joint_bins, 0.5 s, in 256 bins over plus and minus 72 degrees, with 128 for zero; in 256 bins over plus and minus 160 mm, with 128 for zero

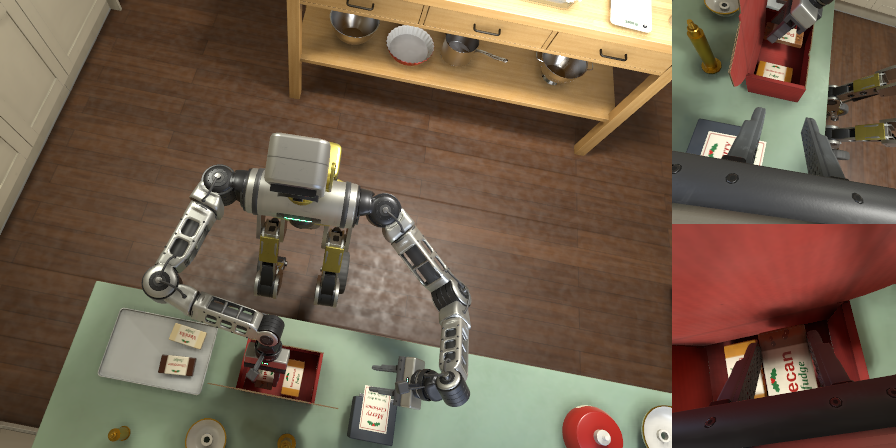R joints 90 19 -95 99 -123 82 87, 516 -28 90, 53 -2 -85, -5 -100 0, 49. L joints 68 49 -33 77 -71 107 -59, 481 257 242, -3 -70 -71, -100 4 0, 40. Torso joints 343. Base. Camera 561 74 1428, -37 2 -93, -13 99 8

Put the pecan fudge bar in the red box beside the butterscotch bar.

117 126 121 122 116 119 132 107 128 128 128 128 128 128 128 92 128 128 128 128
